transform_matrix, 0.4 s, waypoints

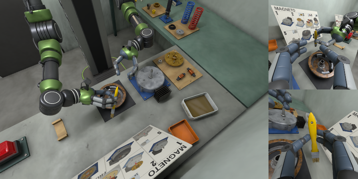R 629 -151 139, 54 82 -21, 78 -38 51, 13, tips 0 -15 145, 12 15 146, -12 15 146. L 557 -55 168, 71 -69 -14, -70 -72 0, 34, tips 0 26 146, 12 -25 146, -12 -25 146. Base. Camera 884 -219 665, -40 28 -87, 54 84 1
right matrix: -0.333 0.776 0.535 0.629 0.437 -0.376 0.817 -0.151 0.836 0.506 -0.214 0.139; gripper: 0.013; thumb: 0.000 -0.015 0.145; index: 0.012 0.015 0.146; middle: -0.012 0.015 0.146
left matrix: 0.102 -0.696 0.711 0.557 -0.094 -0.718 -0.690 -0.055 0.990 0.003 -0.139 0.168; gripper: 0.034; thumb: 0.000 0.026 0.146; index: 0.012 -0.025 0.146; middle: -0.012 -0.025 0.146
base: 0.000 0.000 0.000

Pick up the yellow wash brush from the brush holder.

right matrix: -0.148 0.762 0.631 0.611 0.210 -0.599 0.773 -0.115 0.966 0.247 -0.071 0.179; gripper: 0.000; thumb: 0.000 -0.005 0.142; index: 0.012 0.008 0.144; middle: -0.012 0.008 0.143
left matrix: 0.103 -0.696 0.711 0.557 -0.094 -0.718 -0.690 -0.055 0.990 0.004 -0.139 0.168; thumb: 0.000 0.025 0.145
base: 0.000 -0.001 0.000
